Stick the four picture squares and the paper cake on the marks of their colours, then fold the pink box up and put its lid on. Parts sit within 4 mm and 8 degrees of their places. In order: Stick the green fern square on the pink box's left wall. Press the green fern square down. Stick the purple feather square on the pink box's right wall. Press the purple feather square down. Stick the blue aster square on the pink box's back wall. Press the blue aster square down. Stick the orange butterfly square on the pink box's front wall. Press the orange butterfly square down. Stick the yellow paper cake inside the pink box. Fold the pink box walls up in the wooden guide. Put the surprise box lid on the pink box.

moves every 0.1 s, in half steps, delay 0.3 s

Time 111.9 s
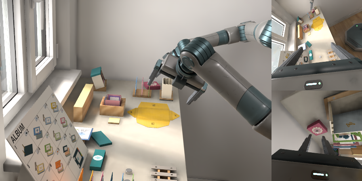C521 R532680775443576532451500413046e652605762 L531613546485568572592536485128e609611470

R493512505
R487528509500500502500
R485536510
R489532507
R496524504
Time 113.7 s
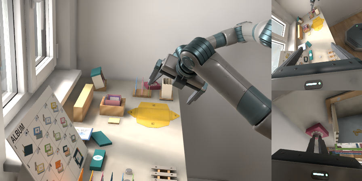C521 R530687777443575532451500413015e648606762 L531613546485568572592537485128e609611470

R459370486491496489500e457458506
R446376460491496487500e436464501
R435396429491498489500
R429416404493500489500
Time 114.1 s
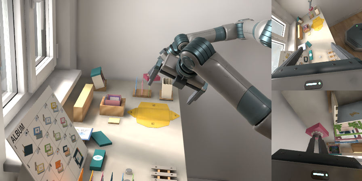C521 R527671778446579529452499412015e647600763 L531613546485568572592537485128e609611470

R428444384493502489500
R427462374495504491500
R429480368495506491500
R432492364497508494500
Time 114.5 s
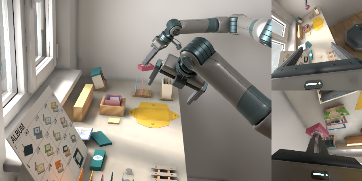C521 R516657765450583525453498412015e633594762 L531613546485568572592537485128e609610470

R434502362497510494500
R434508362498512496500
R436514363498514496500
R436518365500516496500
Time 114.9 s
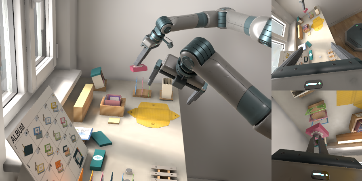C521 R505655745455586525449498414015e614587758 L531613546485568572592536485128e609610470

R436522365500518498500
R438524365500520500500e357470403
R438524365502522500500e362474393
R439524367502524502500
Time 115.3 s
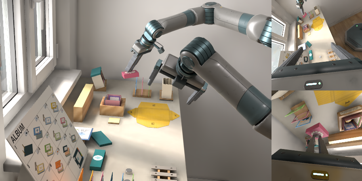C521 R494658724459587528442500418015e593581748 L531613546485568572592536485128e609610470

R441522373504526502500
R446522384504526504500
R454518403504522504500
R467514426502516504500
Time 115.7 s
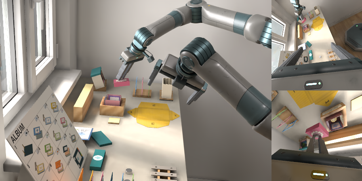C521 R484662704463586534432500426015e573577732 L531613546485568572592536485128e609611470

R481508454502510502500
hold
hold
hold
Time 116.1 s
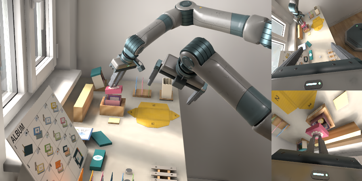C521 R478665691465585539425500434015e562578718 L530613546485568572592536485128e609611470

hold
R502508500
R502518500502500502500
R502522500
R502518498
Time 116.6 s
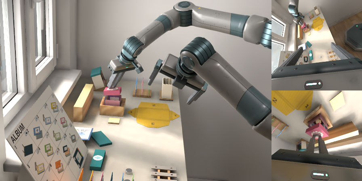C521 R477665690466585540425500434015e561579716 L531613546485568572592537485128e609611470

R505510494
R509506493
R509502491
R509500493
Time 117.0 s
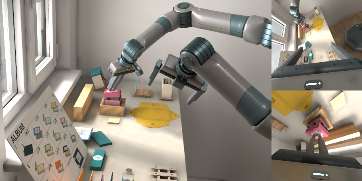C521 R477669690465584540424500434015e560580716 L531613546485568572592536485128e609611470

R507502493506500505500
R507504493513500511500
R507508493518500516500
R505510494520500518500e483508472
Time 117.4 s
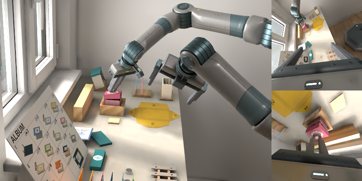C521 R478670689465584541425500434015e560581716 L531613546485568572592537485128e609611470

R504516496515500514500
R504520500
R504520502504500502500
R504516502
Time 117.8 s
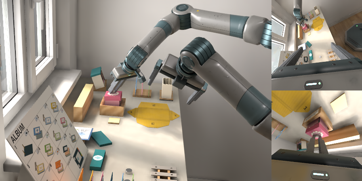C521 R479671688458577548425500434015e558582713 L531613546485568572592537485128e609611470

R504516500
R504516500
hold
R502508500
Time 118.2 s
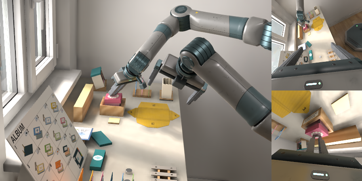C521 R479674688457575550425500434015e558583712 L531613546485568572592537485128e609611470

hold
hold
R502502500
R500496500
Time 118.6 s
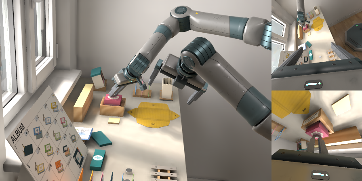C521 R479675688456575550425500434015e557584711 L531613546485568572592537485128e609611470

hold
R500494500500500500535
hold
R504488498
R506466497
R509442493
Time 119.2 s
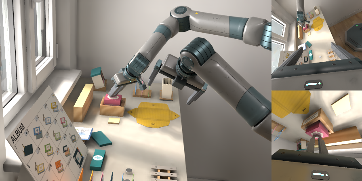C521 R479675688457575550425500434035e557584711 L530613546485568572592536485128e609611470

R518416480
R530400467
R539398458e504450498
R541406456
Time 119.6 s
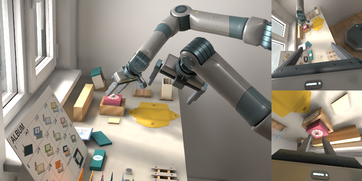C521 R479672688457575550425500434050e558582712 L531613546485568572592537485128e609611470

R536424463
R527444471
R518464482
hold
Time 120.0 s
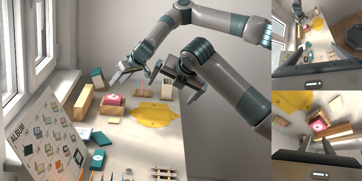C521 R484657682456575550425500434050e559575714 L531613546485568572592537485128e609611470

hold
hold
hold
hold
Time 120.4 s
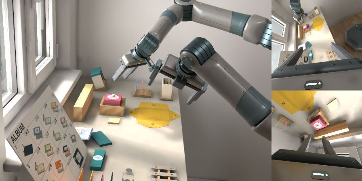C521 R487650679457575550425500434050e560571713 L531613546485568572592537485128e609611470

hold
hold
hold
hold
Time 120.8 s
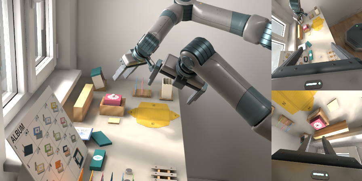C521 R487650679457575550425500434050e560571713 L531613546485568572592537485128e609611470

hold
hold
hold
hold
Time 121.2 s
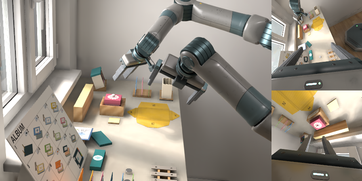C521 R487650679457575550425500434050e560571713 L531613546485568572592537485128e609611470

done
